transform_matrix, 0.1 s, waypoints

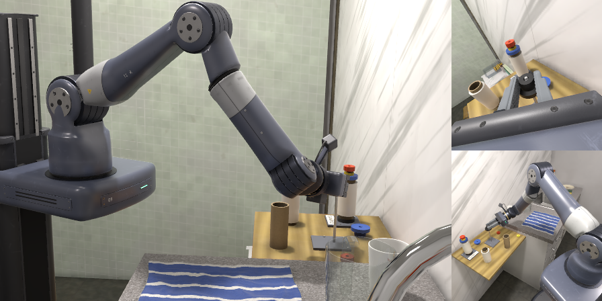R 612 216 143, 11 95 -30, 99 -11 0, 27. Base. Camera 942 -937 476, -46 86 -21, 88 47 1
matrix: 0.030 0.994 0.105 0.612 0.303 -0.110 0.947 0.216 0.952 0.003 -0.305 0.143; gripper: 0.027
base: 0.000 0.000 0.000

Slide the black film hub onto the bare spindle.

matrix: 0.035 0.993 0.112 0.612 0.307 -0.117 0.944 0.217 0.951 0.001 -0.309 0.134; gripper: 0.018
base: 0.000 0.000 0.001
